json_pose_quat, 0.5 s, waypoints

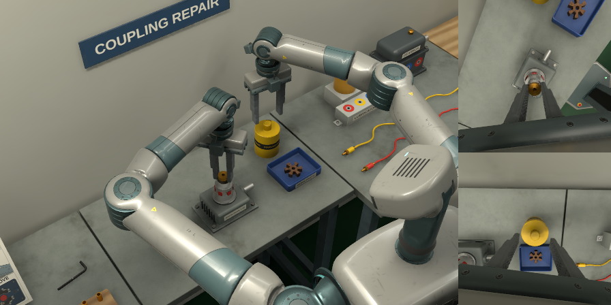R 773 -104 154, 0 -1 -100, 0 -100 1, 70. L 628 119 146, 0 0 -100, -70 -71 0, 28. Base. Camera -372 579 1394, 62 -30 -72, -46 -89 -3
{"right": {"position": [0.773, -0.104, 0.154], "rotation": [0.004, 1.000, -0.001, -0.002], "gripper": 0.070}, "left": {"position": [0.628, 0.119, 0.146], "rotation": [0.001, 0.925, -0.380, 0.000], "gripper": 0.028}, "base": [0.000, 0.000, 0.000]}

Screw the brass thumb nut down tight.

{"left": {"position": [0.629, 0.118, 0.146], "rotation": [0.001, 0.560, -0.828, -0.002], "gripper": 0.000}}
